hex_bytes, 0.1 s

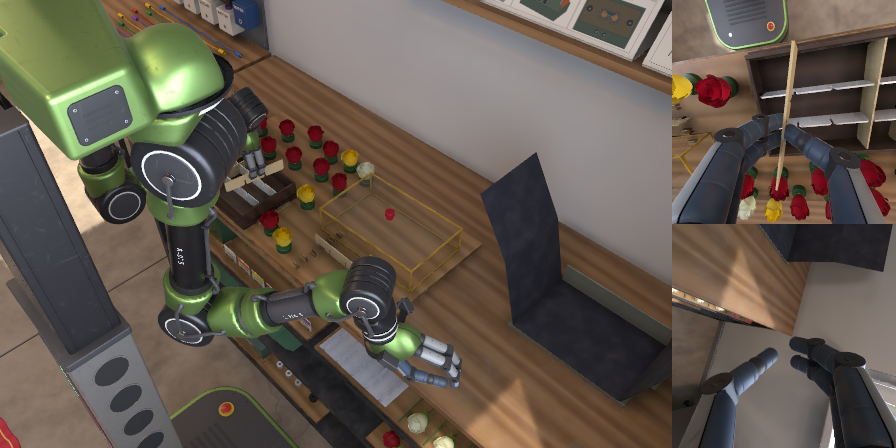R 155 917 546, 76 61 -21, 59 -79 -15, 13, tips 0 -15 146, 12 14 146, -12 14 147. L -243 1041 1231, 8 100 -5, -48 8 87, 0, tips 0 7 143, 12 -6 146, -12 -6 146. Base. Camera 1164, -2 71 70, 100 3 0

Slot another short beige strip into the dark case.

805800800800800800E718008008008008008008008008008038C683880A81276DFFF800800800800800800800800800800800800
